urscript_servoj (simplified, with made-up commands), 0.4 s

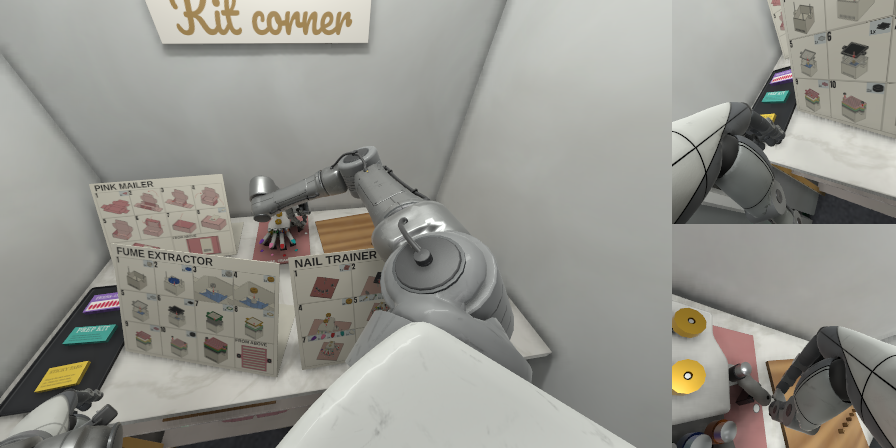R joints 61 61 -82 82 60 -99 118, 626 -529 69, -30 -6 -95, 8 -100 4, 3, tips 16 37 134, 17 64 136, 7 49 68, -12 47 61. L joints 13 9 -34 138 -9 -114 34, 469 134 133, 0 0 -100, -100 0 0, 104, tips 9 10 133, 25 -112 135, 6 -113 135, -11 -113 131. Torso joints 792. Base. Head -53 41. Camera 107 -69 659, 45 -60 -66, -79 -61 0
right: servoj([1.0649, 1.0595, -1.4398, 1.4269, 1.0433, -1.7201, 2.0663])
right: rq_move(248)
right: set_thumb([0.016, 0.037, 0.134])
right: set_index([0.017, 0.064, 0.136])
right: set_middle([0.007, 0.049, 0.068])
right: set_ring([-0.012, 0.047, 0.061])
left: servoj([0.2302, 0.1547, -0.5857, 2.4170, -0.1558, -1.9936, 0.5900])
left: rq_move(0)
left: set_thumb([0.009, 0.010, 0.133])
left: set_index([0.025, -0.112, 0.135])
left: set_middle([0.006, -0.113, 0.135])
left: set_ring([-0.011, -0.113, 0.131])
set_torso([0.792])
set_base([0.000, 0.000, 0.0000])
set_head([-0.9190, 0.7204])

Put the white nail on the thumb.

right: servoj([1.0593, 1.0295, -1.4514, 1.3865, 1.0344, -1.7193, 2.0483])
right: rq_move(255)
right: set_thumb([0.020, 0.048, 0.131])
right: set_index([0.019, 0.053, 0.132])
left: servoj([0.2298, 0.1543, -0.5851, 2.4170, -0.1550, -1.9936, 0.5900])
set_base([0.000, 0.000, 0.0002])
set_head([-0.9168, 0.7211])
